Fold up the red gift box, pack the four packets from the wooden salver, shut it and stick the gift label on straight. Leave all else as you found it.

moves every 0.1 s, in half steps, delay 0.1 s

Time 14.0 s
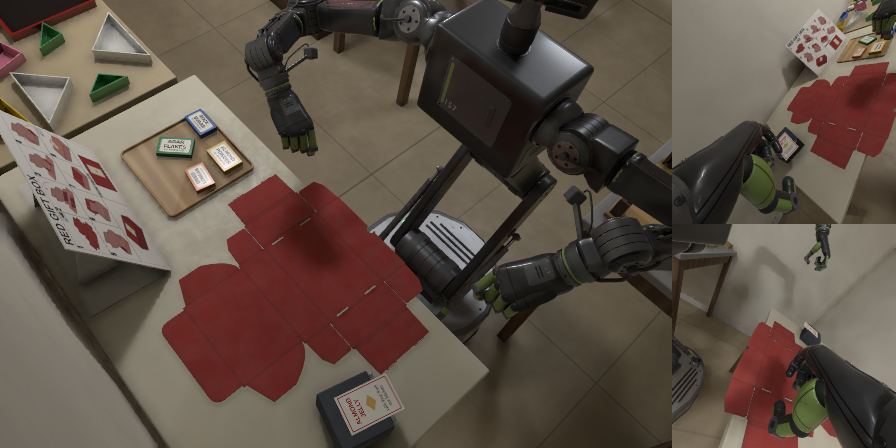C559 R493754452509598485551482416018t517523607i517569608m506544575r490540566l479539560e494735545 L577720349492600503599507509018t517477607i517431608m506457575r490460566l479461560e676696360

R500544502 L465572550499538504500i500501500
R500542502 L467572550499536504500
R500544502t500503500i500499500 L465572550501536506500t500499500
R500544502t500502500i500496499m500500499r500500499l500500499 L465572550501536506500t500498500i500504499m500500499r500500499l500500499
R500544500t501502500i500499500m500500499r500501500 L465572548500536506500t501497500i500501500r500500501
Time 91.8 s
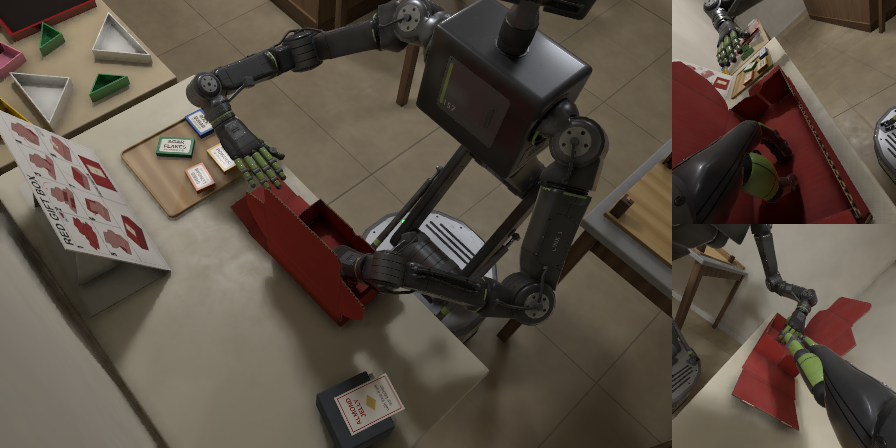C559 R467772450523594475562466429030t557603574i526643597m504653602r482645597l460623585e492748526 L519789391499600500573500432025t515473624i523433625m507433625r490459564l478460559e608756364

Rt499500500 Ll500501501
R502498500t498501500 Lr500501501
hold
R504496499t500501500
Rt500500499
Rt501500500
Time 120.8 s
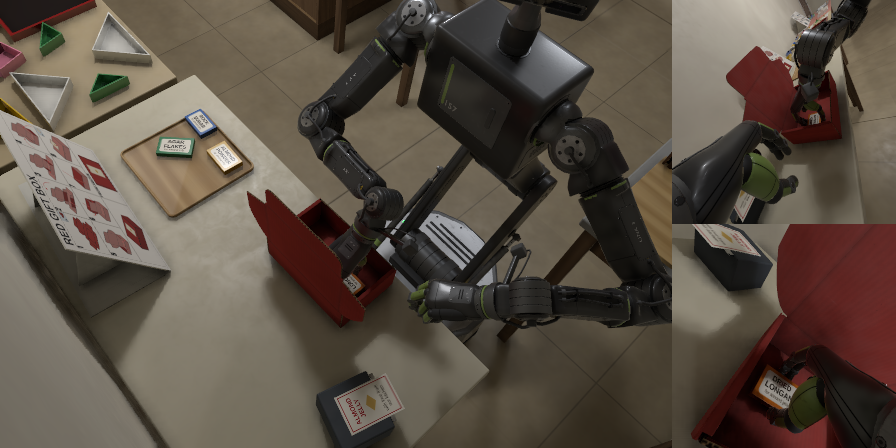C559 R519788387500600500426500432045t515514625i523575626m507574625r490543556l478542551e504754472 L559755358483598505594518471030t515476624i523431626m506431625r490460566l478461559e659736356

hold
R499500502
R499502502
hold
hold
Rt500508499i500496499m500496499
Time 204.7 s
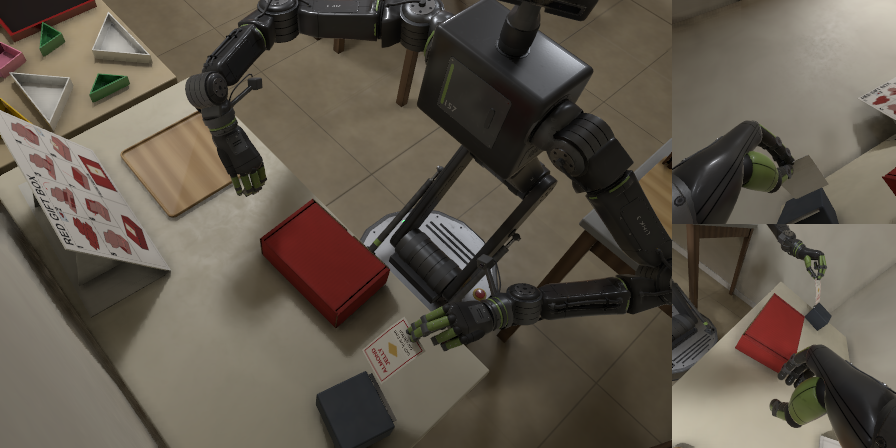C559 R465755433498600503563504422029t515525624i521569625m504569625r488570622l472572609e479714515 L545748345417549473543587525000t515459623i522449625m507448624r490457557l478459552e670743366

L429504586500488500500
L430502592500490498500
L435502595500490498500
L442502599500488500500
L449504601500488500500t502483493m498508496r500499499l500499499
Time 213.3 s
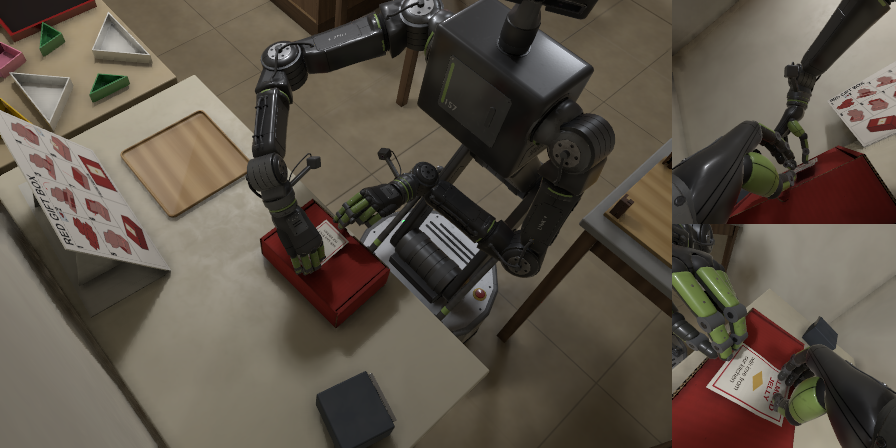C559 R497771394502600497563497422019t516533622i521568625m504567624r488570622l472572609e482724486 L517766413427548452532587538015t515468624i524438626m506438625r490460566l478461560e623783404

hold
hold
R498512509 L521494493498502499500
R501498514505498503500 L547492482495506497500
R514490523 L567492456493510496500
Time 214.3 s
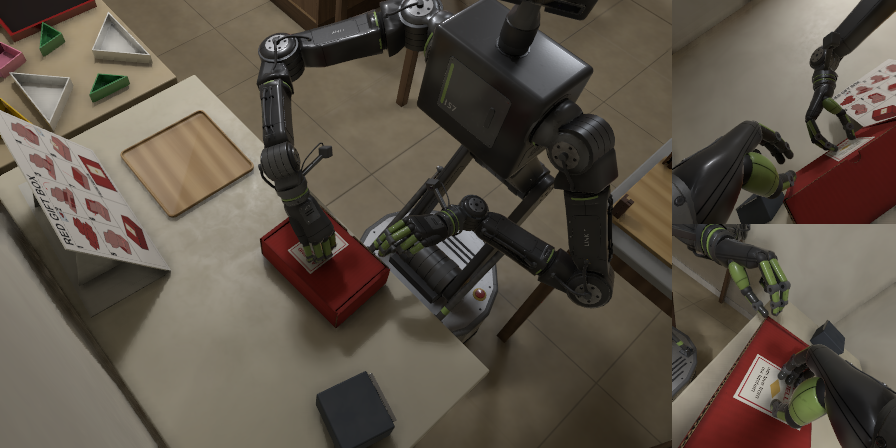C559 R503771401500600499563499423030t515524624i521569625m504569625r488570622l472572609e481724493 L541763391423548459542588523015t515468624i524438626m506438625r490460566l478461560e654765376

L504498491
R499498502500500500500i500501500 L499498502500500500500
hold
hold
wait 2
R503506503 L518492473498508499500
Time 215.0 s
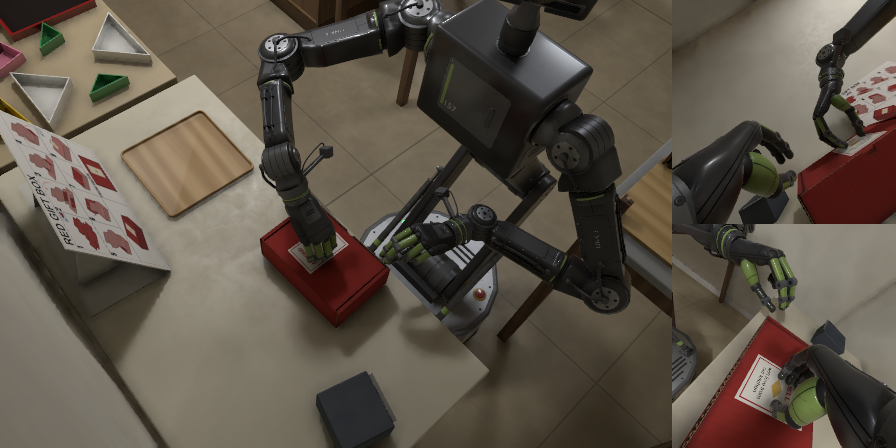C559 R503771401500600499563499423030t515524624i521569625m504570625r488570622l472572609e481724493 L542763390422548460542588523015t515468624i524438626m506438625r490460566l478461560e655763374

R505510503t500500501 L532486438497516497500
R505512503 L537478410500524498500
R505510503t501500501 L535476401502528500500
R503498505 L528480415501522498500
R507486511t503501500 L516484442500516498500
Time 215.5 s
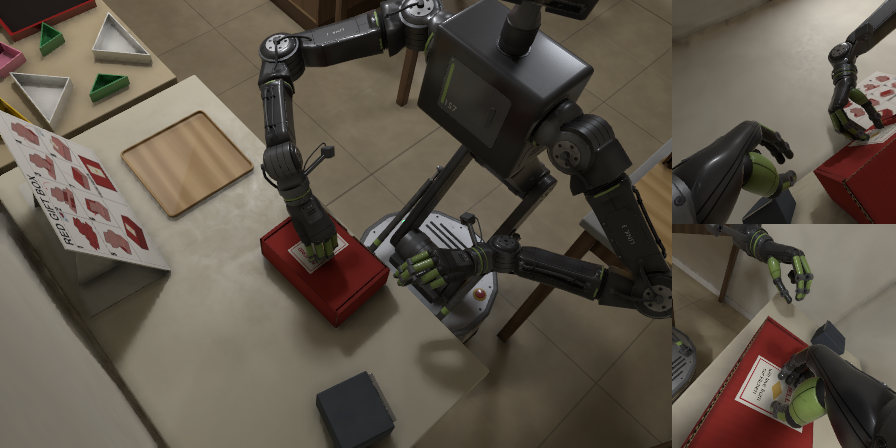C559 R504771401500600499563500422031t513523625i521569625m504570625r488570622l472572609e481724493 L549759371417550474548587514015t515468624i524438626m506438625r490460566l478461560e670732360

R518480522 L508490473500508500500
R529482534t500500499
R531494531 L503498503
R525510525t499500500
R514522513
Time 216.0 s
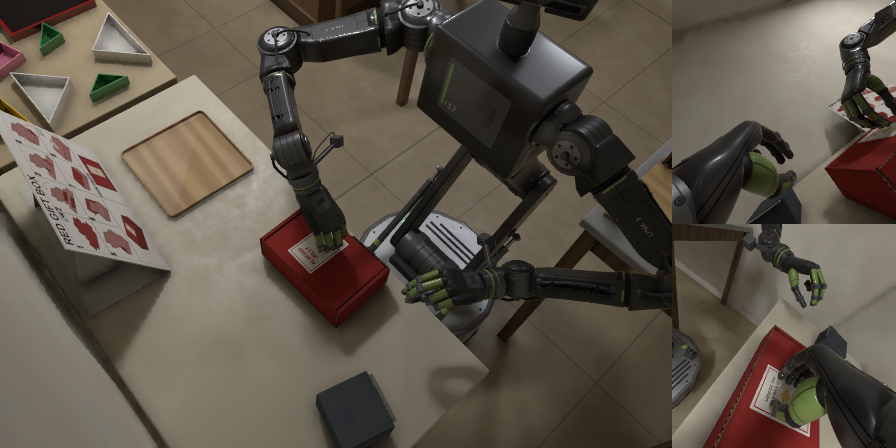C559 R510768407500600499563499423030t515524624i521569625m504570625r488570622l472572609e480723498 L551758365416550479549587512015t515468624i524438626m506438625r490460566l478461560e672727360

R503524505
R500514502
hold
hold
hold
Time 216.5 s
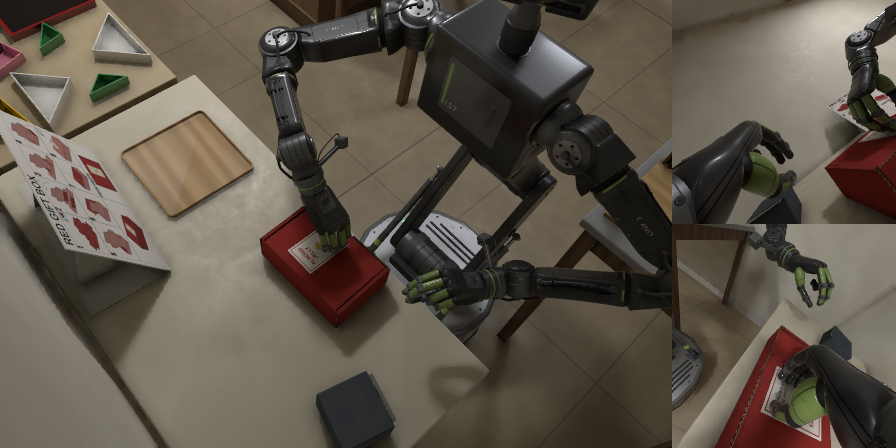C559 R511771408500600499563499422031t515524624i521569625m504570625r488570622l472572609e480725499 L551758365416550479549587512015t515468624i524438626m506438625r490460566l478461560e672728360

hold
hold
R499510504500500498500t500501500 L500496506
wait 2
Rm500499500
hold
R499504502t500494500i500506500m500506500r500506500l500506500 Lt500506500i499494500m500495500
R497480505t500480499i500518500m500518500r500517500l500518500 L502496500t500518500i499482500m500483500
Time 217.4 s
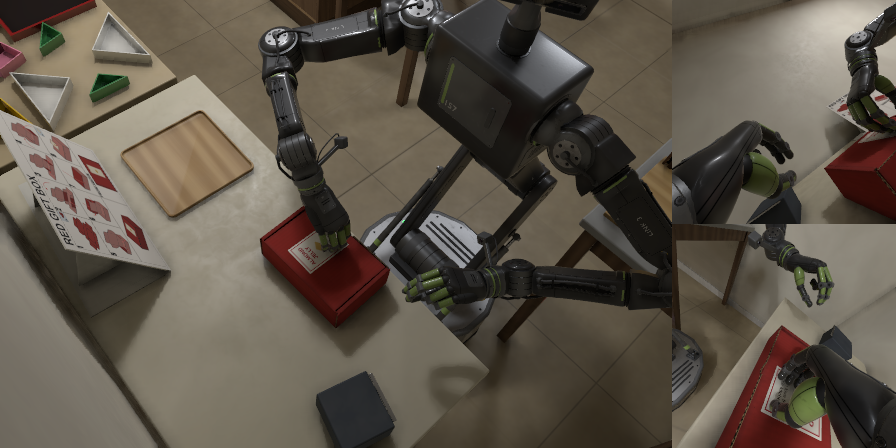C559 R511771408500600499563499422031t515524624i521570625m504570625r488571622l472573609e480725499 L551758366416550479549587512017t515469624i524437626m506437625r490460566l478461560e672728360

R491450513t500463498i500532499m500531500r500528500l499526496e493472512 L505492497t500529500i500471500m500475501
R466432535498504499500t500469498i500531498m500532499r500526501l500523493 L507488496t500532500i500465499m500467500
R439436561498508499500i500518498m500521499r500520499l501512495 L509486496t501525499m500471500
R420456576495516497500t500494499i500506499m500508500l500507496 L509486496t500517498
R413478582491526496500t500499500i500501500r500505499l500505497 L509486494i500494499
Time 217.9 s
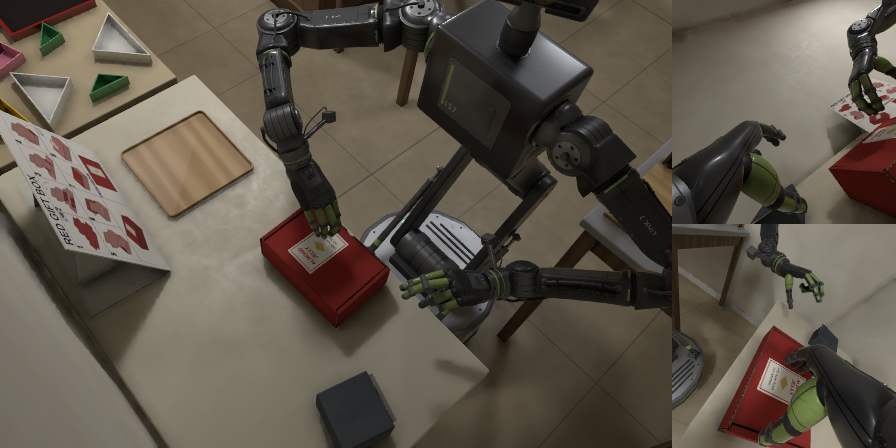C559 R499757419501600497558497418096t515488623i521605624m504607625r488605622l472601604e479718513 L553756364416550479549587512096t515508624i524397625m507395626r490460566l478461560e673723359

R410488585490530494500e518490611 L510486491
R412490586490530494500e524484605 L510486491
R412490584490532494500 L510486491
R417490581490532494500 L510488491
R434492564493524496500 L509490494
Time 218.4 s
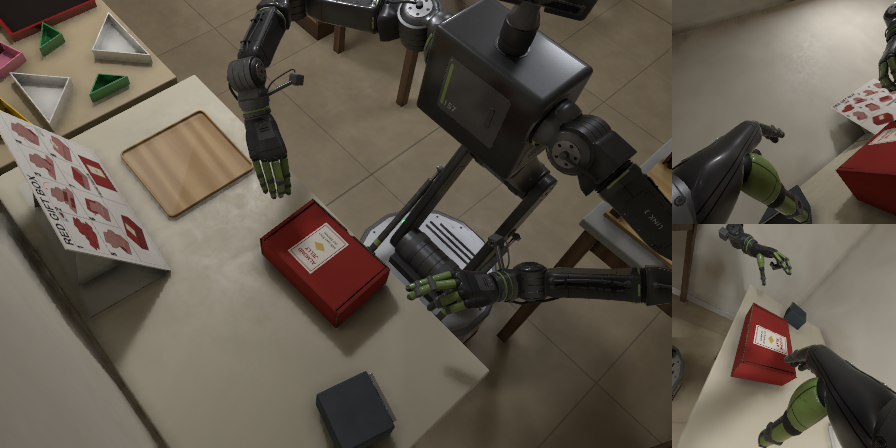C559 R475755441504599486531485406096t515488623i521606624m504606625r488607622l472604602e486715540 L555752361416550479549586512096t515512623i524394624m507394626r490460566l478461560e675717359

R453496545493516498500 L505492497
R477498522
R494498508500502500500 L502498500
hold
hold
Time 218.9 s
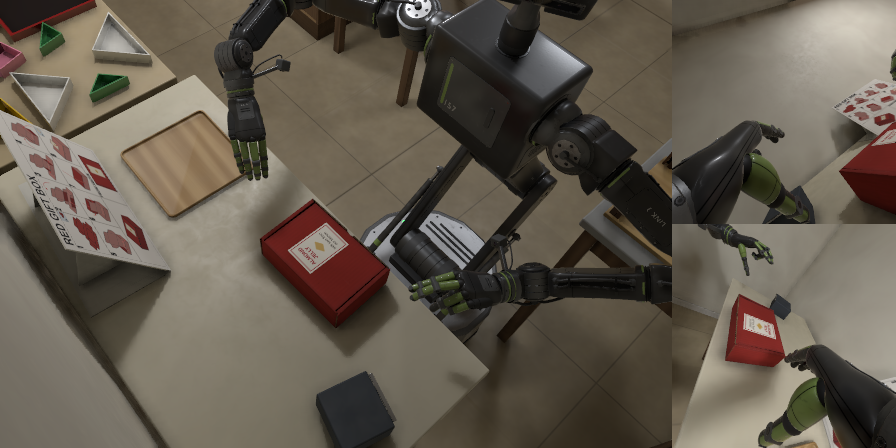C559 R468754447504598483524482405096t515488623i521606624m504606625r488607622l472604602e489715546 L556752360416550479549586512096t515512623i524394624m507394626r490460566l478461560e675716359

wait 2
R502498500
R504498499 L504498499
hold
L502500501
hold
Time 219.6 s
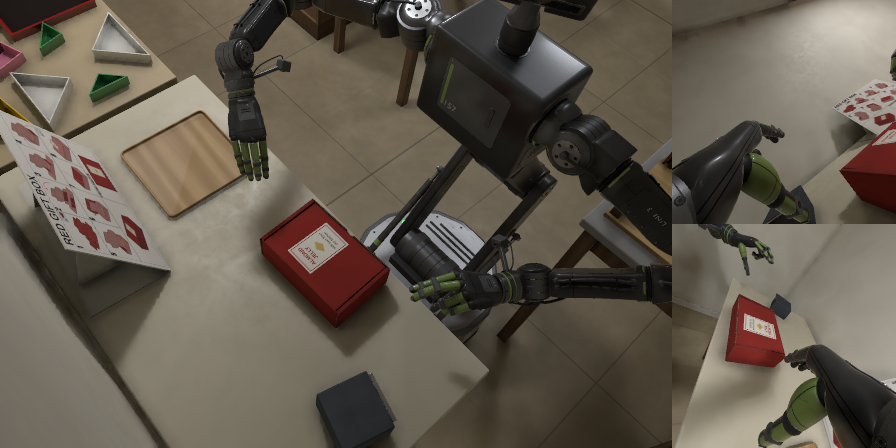C559 R469754447504598483524482405096t515488623i521606624m504606626r488607622l472604602e488715545 L556752360416550479549586512096t515512623i524394624m507394626r490460566l478461560e675715359

hold
hold
hold
hold
hold
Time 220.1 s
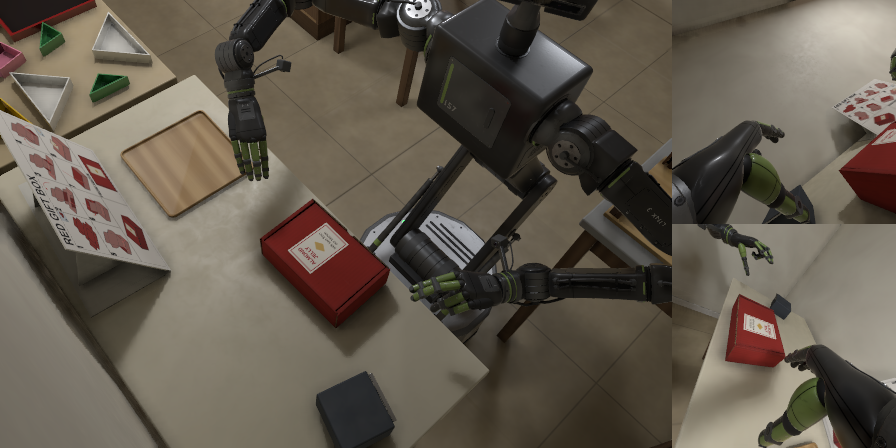C559 R469754447504598483524482405096t515488623i521606624m504606626r488607622l472604602e488715545 L556752360416550479549586512096t515512623i524394624m507394626r490460566l478461560e675715359

hold
hold
hold
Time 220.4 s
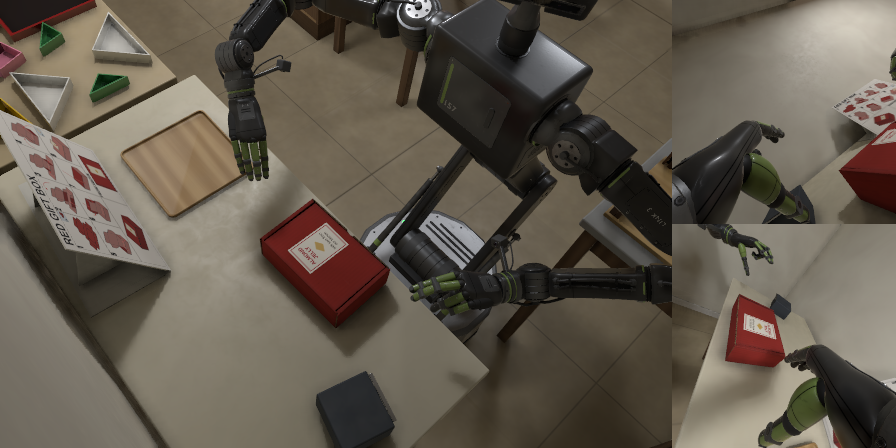C559 R469754447504598483524482405096t515488623i521606624m504606626r488607622l472604602e488715545 L556752360416550479549586512096t515512623i524394624m507394626r490460566l478461560e675715359

hold
hold
hold
hold
hold
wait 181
done
